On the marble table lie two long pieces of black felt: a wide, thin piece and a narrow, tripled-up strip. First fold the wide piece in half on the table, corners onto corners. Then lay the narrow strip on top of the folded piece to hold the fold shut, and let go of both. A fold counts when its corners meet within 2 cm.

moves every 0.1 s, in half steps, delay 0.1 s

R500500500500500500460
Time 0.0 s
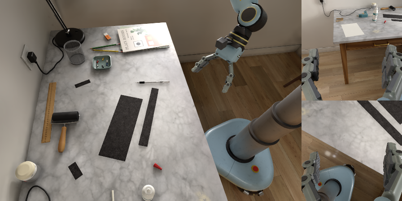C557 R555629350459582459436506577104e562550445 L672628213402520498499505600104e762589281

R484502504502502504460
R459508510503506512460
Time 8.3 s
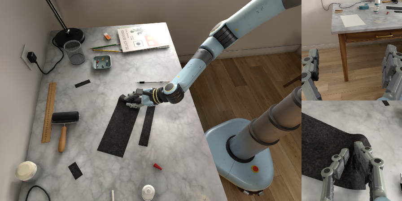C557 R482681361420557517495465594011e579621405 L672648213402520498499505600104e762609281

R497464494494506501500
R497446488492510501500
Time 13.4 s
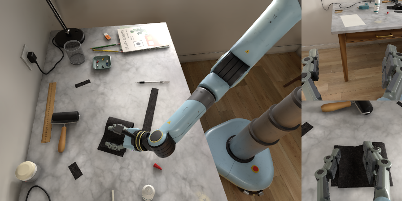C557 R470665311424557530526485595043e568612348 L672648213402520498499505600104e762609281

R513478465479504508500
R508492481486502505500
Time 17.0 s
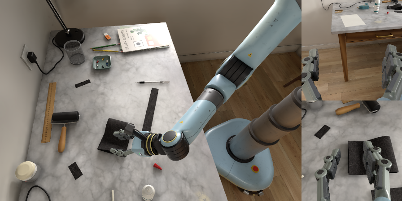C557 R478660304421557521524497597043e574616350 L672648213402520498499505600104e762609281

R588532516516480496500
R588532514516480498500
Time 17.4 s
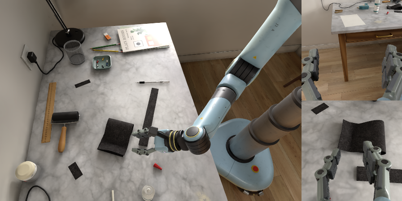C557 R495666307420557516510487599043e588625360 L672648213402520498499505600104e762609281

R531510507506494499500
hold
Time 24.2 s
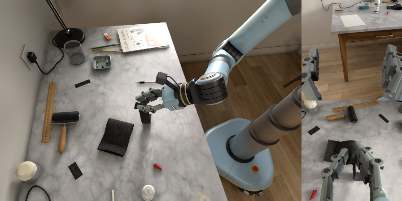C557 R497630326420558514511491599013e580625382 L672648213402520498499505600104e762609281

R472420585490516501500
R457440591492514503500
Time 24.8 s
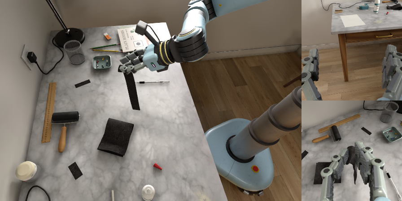C557 R481613352421558521526500597013e553598412 L672648213402520498499505600104e762609281

R451520537500504500500
R476514518
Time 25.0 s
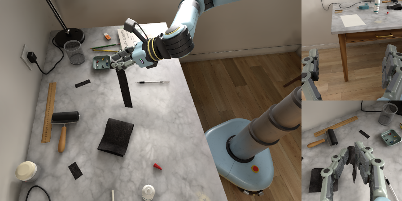C557 R475614356422558522527500596013e550590417 L672648213402520498499505600104e762609281

R491506507
hold
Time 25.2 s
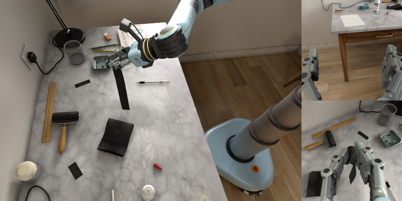C557 R472616359422558523528501596013e549588418 L672648213402520498499505600104e762609281

hold
hold
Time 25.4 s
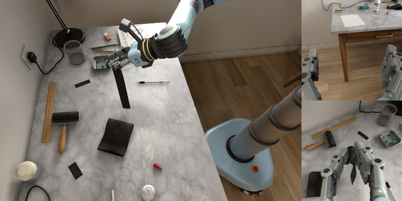C557 R472616359422558523528501596013e549588418 L672648213402520498499505600104e762609281

hold
hold
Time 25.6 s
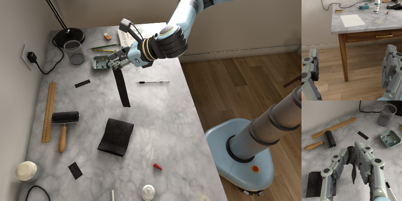C557 R472616359422558523528500596013e549588418 L672648213402520498499505600104e762609281

hold
hold
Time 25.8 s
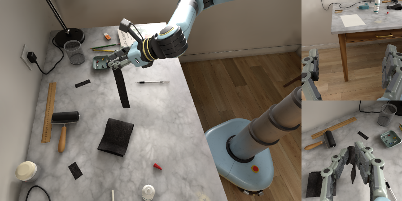C557 R472616359422558523528500596013e549588418 L672648213402520498499505600104e762609281

hold
hold
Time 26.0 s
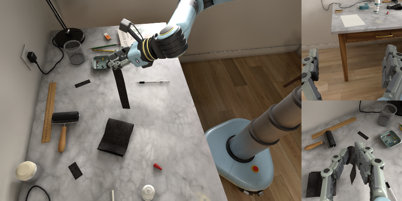C557 R472616359422558523528500596013e549588418 L672648213402520498499505600104e762609281

hold
hold
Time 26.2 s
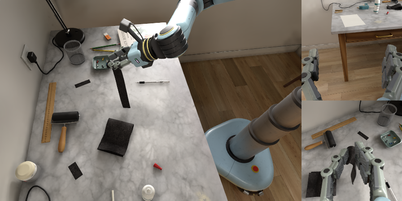C557 R472616359422558523528500596013e549588418 L672648213402520498499505600104e762609281

hold
hold
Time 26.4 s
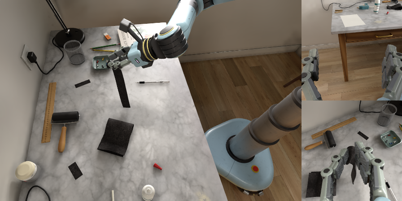C557 R472616359422558523528500596013e549588418 L672648213402520498499505600104e762609281

hold
hold
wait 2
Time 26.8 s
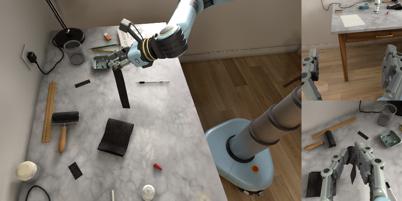C557 R472616359422558523528500596013e549588418 L672648213402520498499505600104e762609281

hold
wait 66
R498508482
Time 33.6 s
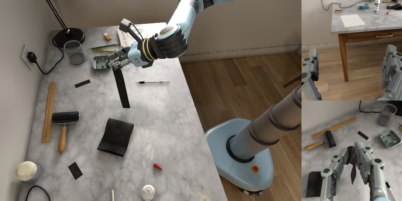C557 R472616359422558523528500596013e549588418 L672648213402520498499505600104e762609281

R496518462
R492530440
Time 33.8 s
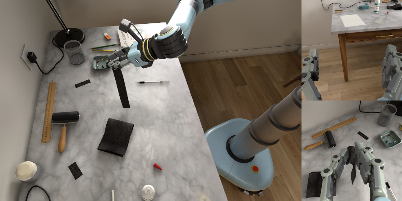C557 R472617358422558523528500596013e550591417 L672648213402520498499505600104e762609281

R489534431500496502500
R489538425500488502500
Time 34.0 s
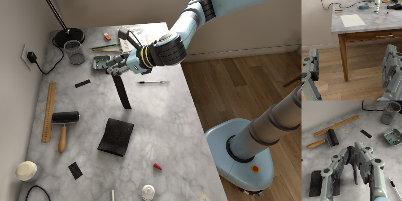C557 R471620352422559523528500596013e553600408 L672648213402520498499505600104e762609281

R487540425500480502500
R485542425502476502500
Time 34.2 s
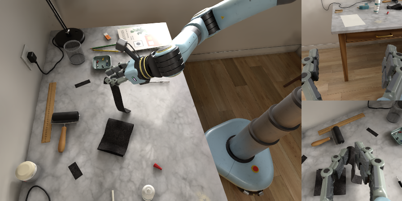C557 R470624345421558520525500597013e556607399 L672648213402520498499505600104e762609281

R487546425504476502500
R489550425504476502500
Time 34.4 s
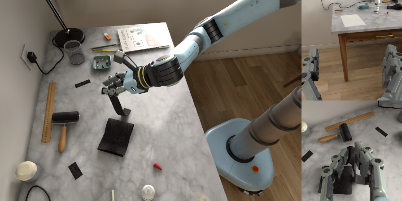C557 R468628337420558514517499598013e559611393 L672648213402520498499505600104e762609281

R491556427504474502500
R491562429506472501500
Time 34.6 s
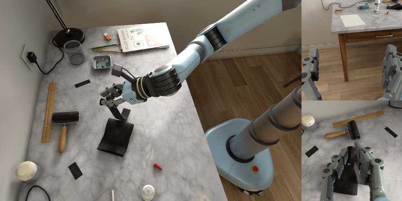C557 R467633329419558509509497600013e562614386 L672648213402520498499505600104e762609281

R491564431506470501500
R492568435506470501500
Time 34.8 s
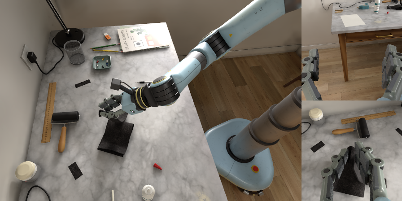C557 R466638324418557504503496600013e564616381 L672648213402520498499505600104e762609281

R494568436506470501500
R496570438508468501500
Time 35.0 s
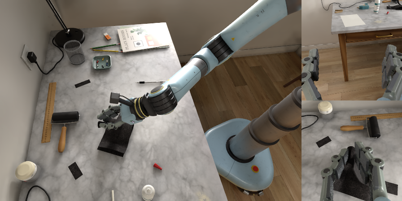C557 R465644317418557498492493599013e566617376 L672648213402520498499505600104e762609281

R496566438510468501500
R497566446512470503500
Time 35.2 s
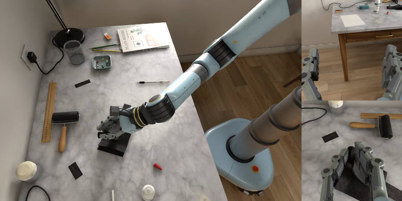C557 R464653309419557489480490597013e567618372 L672648213402520498499505600104e762609281

R495562452510474503500
R496560462508478503500
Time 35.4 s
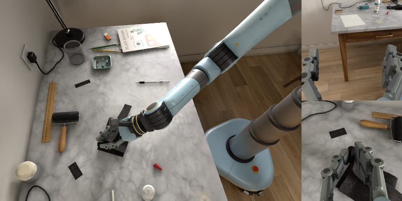C557 R464660303420557483470485594013e567617367 L672648213402520498499505600104e762609281

R495552470508484501500
R498548478506488501500
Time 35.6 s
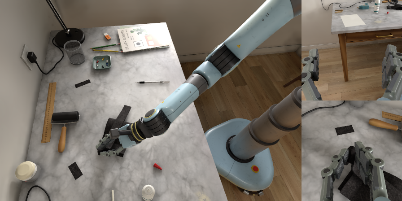C557 R464666299421557479463482591013e567616363 L672648213402520498499505600104e762609281

R496540482504490502500
R499534488
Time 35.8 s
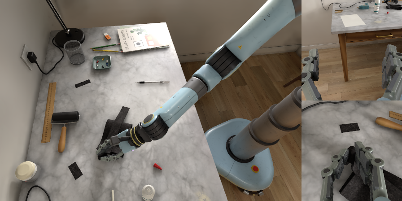C557 R463671296421557477459479589013e566614359 L672648213402520498499505600104e762609281

R499522492502496500500
R502510498502498500500
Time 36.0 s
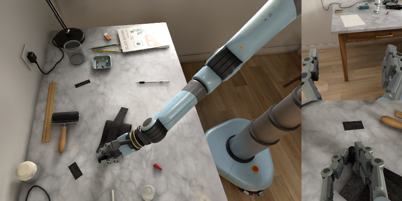C557 R463674295422557475457478588013e565613356 L672648213402520498499505600104e762609281

R500502500
hold
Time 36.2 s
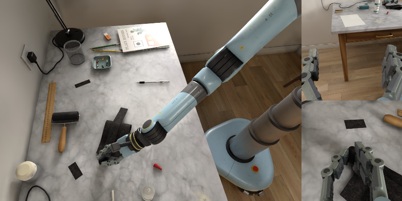C557 R463676294422557475456477587013e565612355 L672648213402520498499505600104e762609281

hold
hold
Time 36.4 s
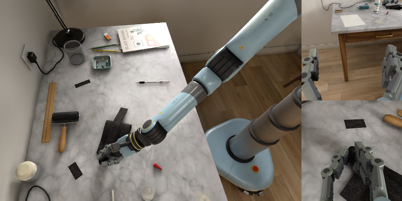C557 R463676294422557475456477587013e565612355 L672648213402520498499505600104e762609281

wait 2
R500498502500500500540
R506492501500500500540
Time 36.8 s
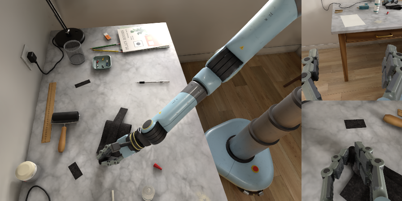C557 R463676294422557475456477587013e565612355 L672648213402520498499505600104e762609281

R512484501500500500540
R522470502500500500540
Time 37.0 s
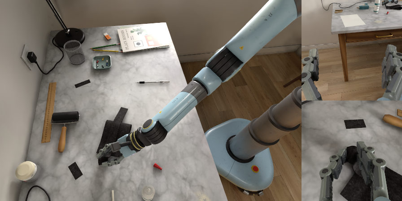C557 R464675294422557475456477587026e565613355 L672648213402520498499505600104e762609281

R531456505498502500500
R533438509492506497500
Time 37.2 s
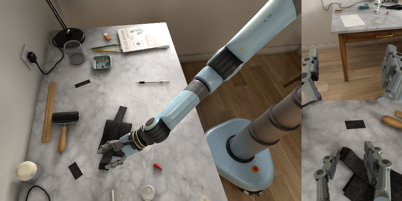C557 R466672294422557475456478587053e567615358 L672648213402520498499505600104e762609281

R533424513485512495500
R534414521479516492500
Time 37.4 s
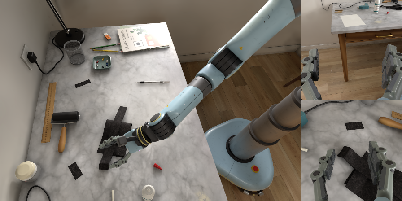C557 R470665295422557475458481589060e570618363 L672648213402520498499505600104e762609281

R537418531475518492500
R532432537477516494500
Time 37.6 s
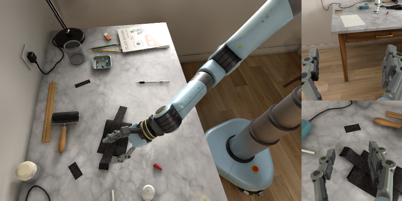C557 R473657298422558476463489592060e571620369 L672648213402520498499505600104e762609281

R525452534483512496500
R514474521490508497500
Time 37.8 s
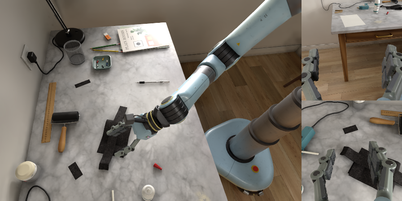C557 R476651300422557476467495594060e572621375 L672648213402520498499505600104e762609281

R505490508
hold
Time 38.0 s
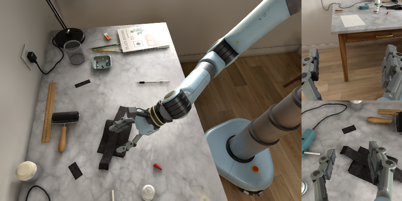C557 R478648303422557476470500595060e572621379 L672648213402520498499505600104e762609281

hold
hold
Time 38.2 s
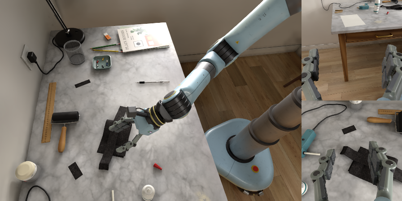C557 R478648303422557476470500595060e572621379 L672648213402520498499505600104e762609281

R500500500
hold
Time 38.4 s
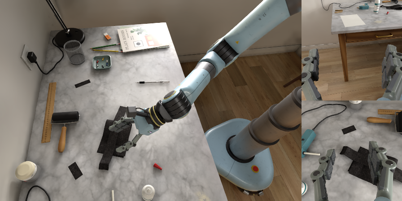C557 R478648303422557476470500595060e572621379 L672648213402520498499505600104e762609281

hold
hold
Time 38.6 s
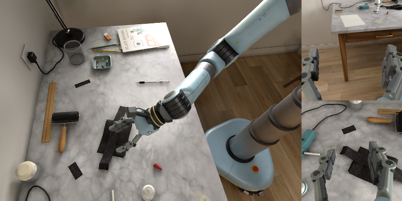C557 R478648303422557476470500595060e572621379 L672648213402520498499505600104e762609281

hold
hold
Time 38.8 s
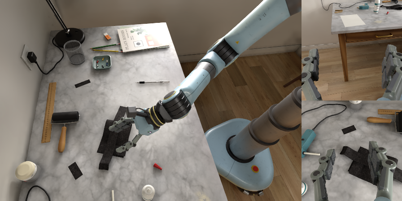C557 R478648303422557476470500595060e572621379 L672648213402520498499505600104e762609281

done
